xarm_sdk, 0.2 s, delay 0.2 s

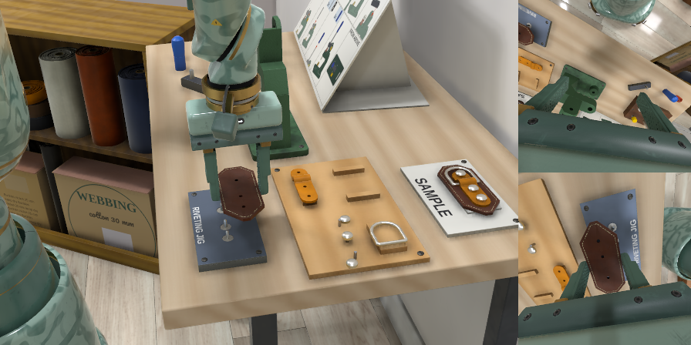R 375 -328 51, 1 0 -100, -97 25 -1, 52. L 408 -51 233, 0 0 -100, 0 100 0, 110. Camera 124 -981 499, 34 78 -52, 91 -42 -4
right.set_servo_cartesian([374.6, -327.8, 51.0, -179.7, 0.3, -104.7])
right.set_gripper_position(402)
left.set_servo_cartesian([408.4, -50.8, 233.4, 180.0, -0.1, -179.9])
left.set_gripper_position(850)

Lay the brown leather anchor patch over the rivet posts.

right.set_servo_cartesian([350.7, -328.0, 35.4, -179.8, 0.2, -104.7])
right.set_gripper_position(372)
left.set_servo_cartesian([408.6, -51.1, 233.3, 180.0, 0.0, -179.9])
